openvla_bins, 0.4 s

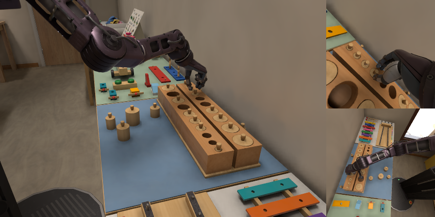R 116 -81 879, 2 89 46, 91 -20 36, 20, tips 13 23 105, 20 55 105, 5 57 106, -8 36 49, -18 34 45. Base. Camera 423, -1 -89 -45

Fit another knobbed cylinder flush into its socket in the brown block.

70 132 101 128 91 109 85 128 128 128 128 126 128 128 127 128 128 127 130 128 128 130 128 128 128
